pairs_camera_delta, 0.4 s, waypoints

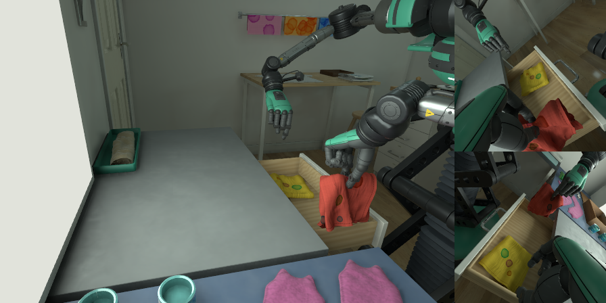R 177 -62 915, -3 92 39, 22 39 -90, 22, tips 15 22 124, 15 73 126, 7 44 74, -10 40 66, -21 39 59. L 260 62 599, -1 92 39, 22 38 -90, 0, tips 15 -38 124, 17 -53 125, 7 -45 63, -10 -43 56, -22 -42 51. Base. Camera 1089, 2 -92 -39

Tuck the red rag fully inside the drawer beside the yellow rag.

R: position x=+0 y=+0 z=+0 grip=-1 thumb thumb_x=+0 thumb_y=+0 thumb_z=+0 index index_x=+0 index_y=+0 index_z=+0 middle middle_x=+0 middle_y=+0 middle_z=+0 ring ring_x=+0 ring_y=+0 ring_z=+0 little little_x=+0 little_y=+0 little_z=+0 | L: position x=+6 y=+13 z=-25 rotation rx=+0.0 ry=+0.0 rz=+0.0 grip=+1 thumb thumb_x=+4 thumb_y=-27 thumb_z=-12 index index_x=+5 index_y=+26 index_z=-14 middle middle_x=+0 middle_y=+0 middle_z=+0 ring ring_x=+0 ring_y=+0 ring_z=+0 little little_x=+0 little_y=+0 little_z=+0 | base forward=+0 left=+0 turn_left=+0.0
